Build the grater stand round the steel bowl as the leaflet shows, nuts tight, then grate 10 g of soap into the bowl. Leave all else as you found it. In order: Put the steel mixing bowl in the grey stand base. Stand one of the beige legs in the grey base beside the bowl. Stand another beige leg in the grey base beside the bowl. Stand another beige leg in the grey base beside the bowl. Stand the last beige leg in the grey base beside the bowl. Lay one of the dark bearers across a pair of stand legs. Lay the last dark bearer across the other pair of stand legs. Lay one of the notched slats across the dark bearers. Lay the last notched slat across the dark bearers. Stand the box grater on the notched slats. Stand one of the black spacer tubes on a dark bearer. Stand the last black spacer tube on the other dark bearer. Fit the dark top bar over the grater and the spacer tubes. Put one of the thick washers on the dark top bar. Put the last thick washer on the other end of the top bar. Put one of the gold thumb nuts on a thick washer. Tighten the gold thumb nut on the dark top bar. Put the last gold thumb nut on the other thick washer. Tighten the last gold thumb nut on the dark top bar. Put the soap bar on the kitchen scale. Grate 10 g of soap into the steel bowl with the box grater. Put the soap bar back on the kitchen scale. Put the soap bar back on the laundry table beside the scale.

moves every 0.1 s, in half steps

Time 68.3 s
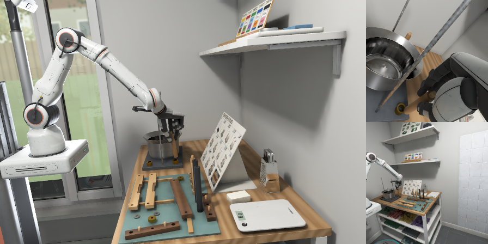C512 R478598594509598516547481586009t521550676i535580678m508581677r485561579l469559572e384471553

R492522511504500500500
R497516499
R498504497
hold
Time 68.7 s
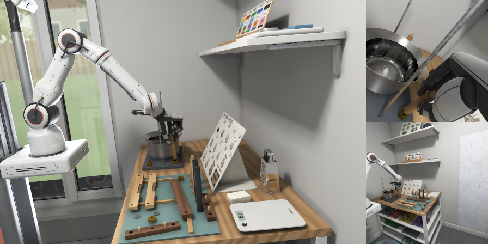C512 R477601595509598518547480586009t521550676i535580678m508581677r485561579l469559572e386472553

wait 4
R499498498
hold
hold
hold
R496502497504500500500
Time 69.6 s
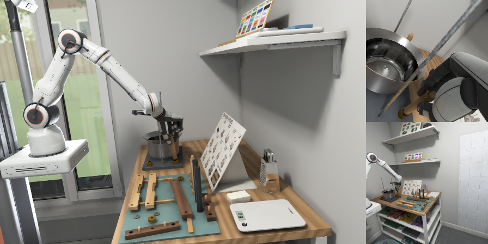C512 R477601595509598518547480586009t521550676i535580678m508581677r485561579l469559572e386472553

R497506495506500499500
R497508495
R495508496
R494506494
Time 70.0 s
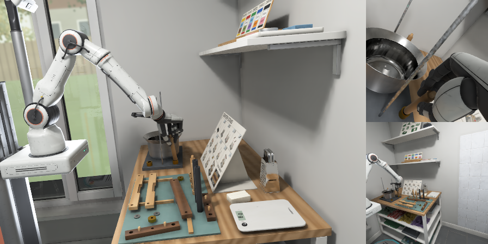C512 R477603595510597521547477585009t521550676i535580678m508581677r485561579l469559572e388473552

R494504494
R496502497498500501500
R500500504495500503500
R505500513488500507500i495480492
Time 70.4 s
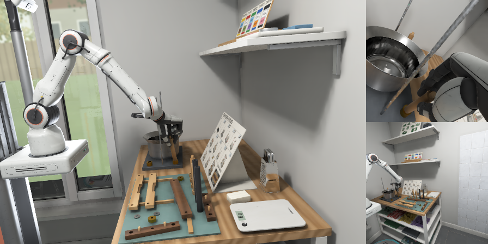C512 R476604595509598519547479585009t521550676i535580678m508581677r485561579l469559572e388474553

R508500518483500510500
R510500522481500511500
R509500520483500510500
R507500517487500505500
